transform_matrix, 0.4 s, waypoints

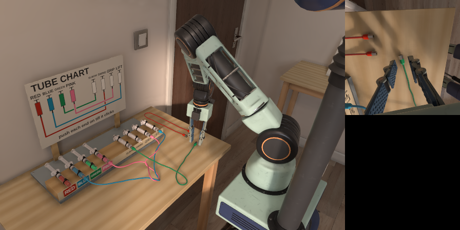R 408 -179 39, 0 1 -100, -97 -23 0, 32. Base. Camera -118 660 781, 53 -66 -53, -76 -64 4
matrix: 0.231 -0.973 0.000 0.408 -0.973 -0.231 0.014 -0.179 -0.013 -0.003 -1.000 0.039; gripper: 0.032
base: 0.000 0.000 0.000

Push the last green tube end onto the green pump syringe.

matrix: 0.231 -0.973 0.000 0.409 -0.973 -0.231 0.014 -0.179 -0.014 -0.003 -1.000 0.029
